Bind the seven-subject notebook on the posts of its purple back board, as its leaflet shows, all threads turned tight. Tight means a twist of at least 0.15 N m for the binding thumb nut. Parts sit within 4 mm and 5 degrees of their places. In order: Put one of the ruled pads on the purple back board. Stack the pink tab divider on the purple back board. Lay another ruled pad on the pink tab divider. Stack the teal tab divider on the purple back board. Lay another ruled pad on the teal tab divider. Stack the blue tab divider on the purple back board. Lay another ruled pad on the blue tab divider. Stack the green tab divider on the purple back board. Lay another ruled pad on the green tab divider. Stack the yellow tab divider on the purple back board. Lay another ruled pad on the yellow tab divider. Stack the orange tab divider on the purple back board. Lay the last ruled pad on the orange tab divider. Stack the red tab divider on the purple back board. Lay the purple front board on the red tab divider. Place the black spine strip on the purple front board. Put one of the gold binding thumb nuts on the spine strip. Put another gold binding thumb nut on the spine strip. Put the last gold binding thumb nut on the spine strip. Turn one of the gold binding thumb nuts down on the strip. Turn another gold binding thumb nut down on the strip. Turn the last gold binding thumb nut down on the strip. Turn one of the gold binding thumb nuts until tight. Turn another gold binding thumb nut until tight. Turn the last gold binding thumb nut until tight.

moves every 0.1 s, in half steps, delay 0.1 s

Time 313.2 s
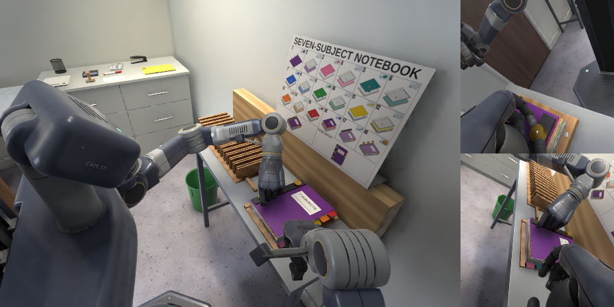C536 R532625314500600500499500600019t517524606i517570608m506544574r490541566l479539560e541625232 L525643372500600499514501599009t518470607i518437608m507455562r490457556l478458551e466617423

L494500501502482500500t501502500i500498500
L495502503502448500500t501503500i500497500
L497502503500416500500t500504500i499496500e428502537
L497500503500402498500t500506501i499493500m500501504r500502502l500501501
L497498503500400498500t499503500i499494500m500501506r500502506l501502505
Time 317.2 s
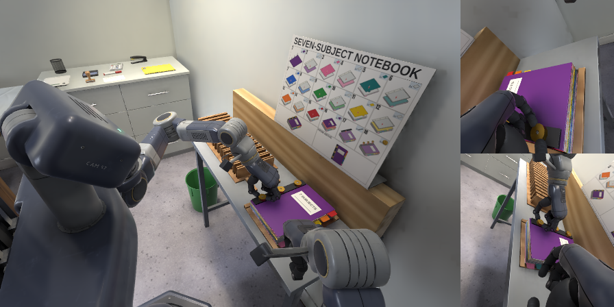C536 R532625314500600500499500600019t517524606i517570608m506544574r490541566l479539560e541625232 L525643373500600500414500551009t519471607i519436608m507457563r490459557l478459551e443611432

L495500495500604502500
L493502496500612502500i502515491m500499500r500498499
L493502496500616502500e594510458
L492500498502604502500e586492456
L492500500502560500500e549492472
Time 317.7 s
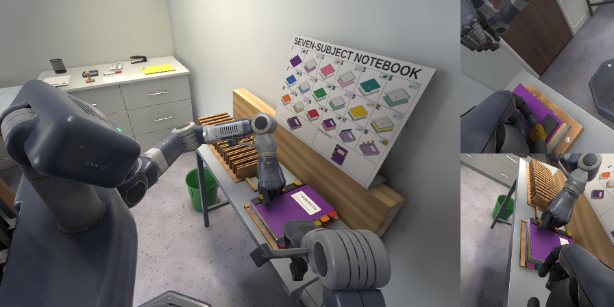C536 R532625313500600500499500600019t517524606i517570608m506544574r490541566l479539560e541625231 L525643372501600500498500600010t519471607i518436608m507455563r490457556l478458551e459618426

L492500500e514498491
Le502498498
hold
L498498502500500500500
hold
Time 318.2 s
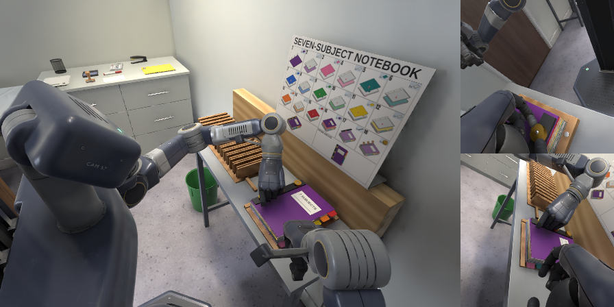C536 R532625313500600500499500600019t517524606i517570608m506544574r490541566l479539560e541625231 L525643372501600500514500599010t519471607i518436608m507455563r490457556l478458551e465617423

Lt499487494
hold
L498500500500500500500
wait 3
L496500501t499489496i503513493
L491500502502498502500t499495498i501506497
L491500502502492502500t500501500i500499500
